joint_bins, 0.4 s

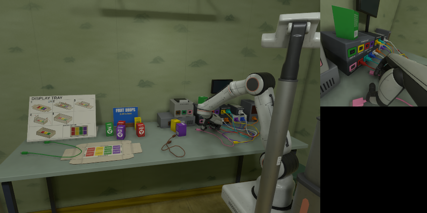R joints -17 18 109 -80 59 126, 699 20 830, 43 0 -90, 25 -96 12, 15, tips 24 41 154, 25 93 155, 9 62 104, -14 57 93, -30 55 84. Torso joints 344. Base. Camera -563 670 1391, 94 -21 -27, -21 -98 1

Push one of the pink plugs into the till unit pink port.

143 128 128 133 111 125 37 127 126 129 127 131 129 128 128 130 128 128 128 127 128 129 128 128 128 128
